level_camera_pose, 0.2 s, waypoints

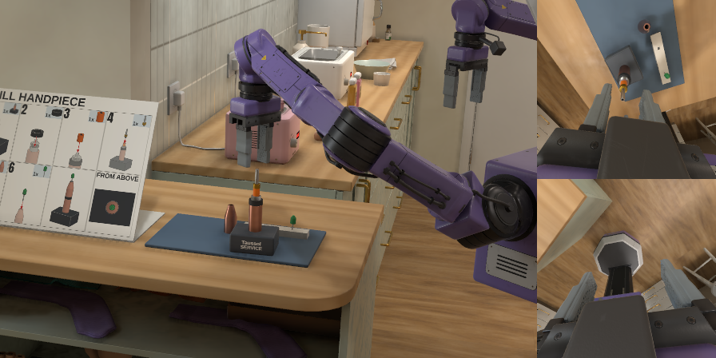R 460 410 2006, 0 100 0, 72 0 69, 94. L -11 481 1705, 0 100 0, 72 0 70, 42. Base. Camera 676, 1 29 96, 100 -4 0
R615602751500600500572500569094 L497620676500600500572500570042 B500500500

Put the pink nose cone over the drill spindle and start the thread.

R615603752500600500572500569094 L490620689500600500540500592042
